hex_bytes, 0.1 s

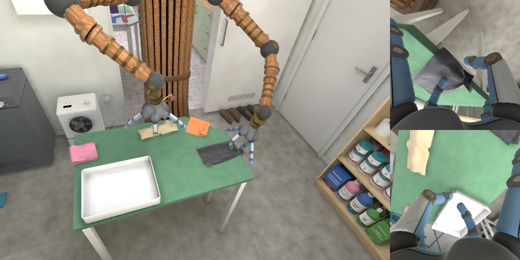R -121 799 784, 0 100 0, 9 0 -100, 22, tips 0 -21 179, 146 0 157, 0 21 179, -146 0 157. L 358 1017 892, -35 93 -14, 86 38 35, 66, tips 0 43 179, 144 0 160, 0 -42 178, -146 0 158. Base. Camera 1860, 7 70 71, 100 -9 0

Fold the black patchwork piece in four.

800800800800800800E3A8008008008008008008008008008008008007FF8107F8800800800AA8800800800800800800800800800800800800800800800
